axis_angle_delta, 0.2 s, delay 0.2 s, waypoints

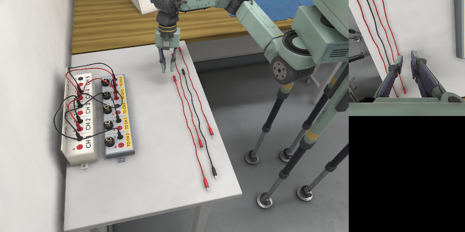R 662 -109 84, 3 16 -99, 98 -18 0, 20. Base. Camera 728 667 772, -7 -61 -79, -99 12 0

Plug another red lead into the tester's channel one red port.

position: -2.6 0.3 -3.2; rotation: -0.55 0.06 0.83 16.0
base: 0.0 0.0 0.0
